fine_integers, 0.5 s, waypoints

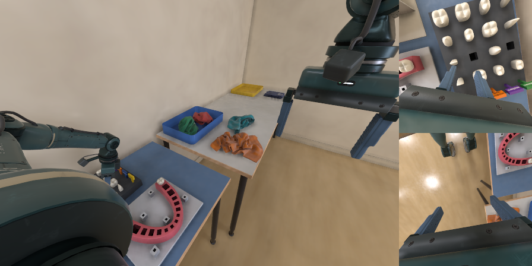R 417 6 493, 0 0 -100, 0 100 0, 110. L 227 649 114, -28 12 -95, 43 90 -1, 43. Base. Camera 103 52 646, 70 49 -52, 58 -82 0
41671,588,49327,-5,-31414,-6,11000,22744,64929,11437,-6334,-27664,-833,4312,0,0,0

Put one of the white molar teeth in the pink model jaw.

41664,580,49331,-5,-31415,-6,11000,17802,69733,11502,-13630,-24264,-2649,4312,10,-8,1
